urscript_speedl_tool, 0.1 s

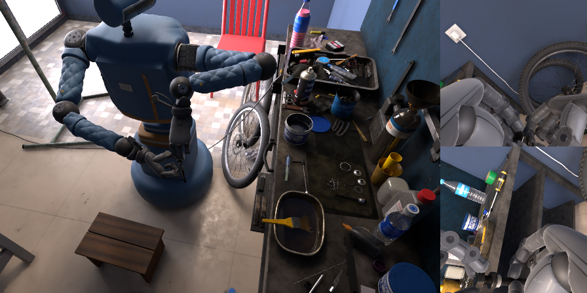R -135 789 591, 97 -3 23, 22 44 -87, 0, tips 16 37 107, 24 52 109, 6 45 63, -14 43 56. L -142 732 592, -1 100 0, 0 0 100, 10, tips 17 -32 124, 25 -60 125, 6 -56 124, -13 -41 61. Camera 876, 0 76 65, 100 0 0

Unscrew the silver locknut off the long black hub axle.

speedl(in_tool([0.000, 0.000, 0.000, 0.00, 0.00, 0.00]), a=5) # right
rq_move(255) # right
set_thumb([0.000, 0.000, 0.000]) # right
set_index([0.000, 0.000, 0.000]) # right
set_middle([0.000, 0.000, 0.000]) # right
set_ring([0.000, 0.000, 0.000]) # right
speedl(in_tool([-0.003, -0.001, -0.001, 0.03, 0.02, -1.93]), a=5) # left
rq_move(236) # left
set_thumb([0.000, 0.000, 0.000]) # left
set_index([0.000, 0.000, 0.000]) # left
set_middle([0.000, 0.000, 0.000]) # left
set_ring([0.000, 0.000, 0.000]) # left
